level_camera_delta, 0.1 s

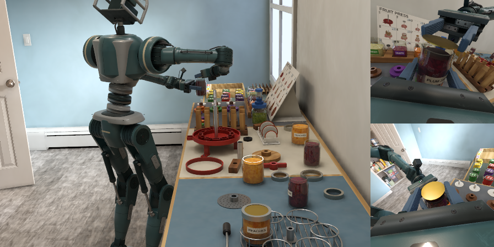R 69 460 2542, -56 29 78, 81 1 58, 59. L 72 530 2545, 90 9 -42, -42 0 -91, 65. Base. Camera 699, -1 28 96, 100 5 0

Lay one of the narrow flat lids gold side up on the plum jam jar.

R500504500500500503495 L500499500500500500490 B500500500
